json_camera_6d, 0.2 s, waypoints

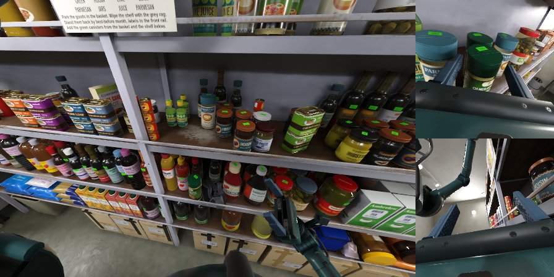R 171 165 386, -62 -75 -23, 34 -53 77, 100. L 126 -347 240, 81 -24 54, 58 46 -67, 78. Base. Head 10 35. Camera 1440, 0 -82 -57
{"right": {"position": [0.171, 0.165, 0.386], "rotation": [0.703, -0.401, -0.587, 0.344, -0.530, 0.775], "gripper": 0.100}, "left": {"position": [0.126, -0.347, 0.240], "rotation": [0.085, -0.855, -0.512, 0.584, 0.459, -0.669], "gripper": 0.078}, "base": [0.000, 0.000, 0.000], "head": [0.175, 0.611]}

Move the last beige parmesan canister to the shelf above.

{"right": {"position": [0.171, 0.165, 0.386], "rotation": [0.703, -0.401, -0.587, 0.344, -0.530, 0.775], "gripper": 0.100}, "left": {"position": [0.103, -0.323, 0.232], "rotation": [0.094, -0.861, -0.500, 0.624, 0.442, -0.644], "gripper": 0.078}, "base": [0.000, 0.000, 0.000], "head": [0.175, 0.612]}
